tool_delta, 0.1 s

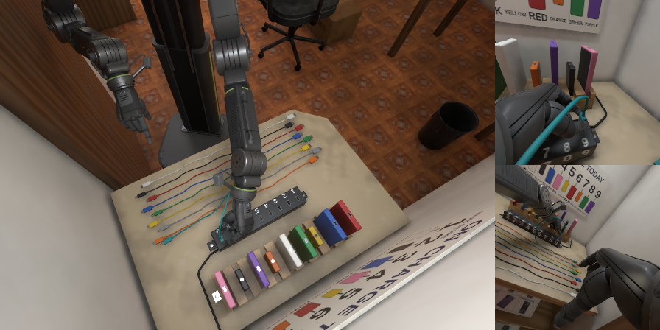R -265 617 401, 21 95 -21, 25 -26 -93, 60, tips 13 -11 103, 13 88 104, 5 36 63, -9 33 56, -18 33 50. L -56 691 123, -61 69 -38, -53 0 85, 4, tips 12 -29 104, 13 -54 106, 6 -37 56, -8 -35 50, -18 -35 44. Base. Camera 759, 1 90 43, 100 -1 0

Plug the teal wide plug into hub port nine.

R500500500500500500501t500500500i500501500m501500500r500500500l500500500 L498500503507499493496t501494498i501507498m500500500r500500500l501500500 B500500500
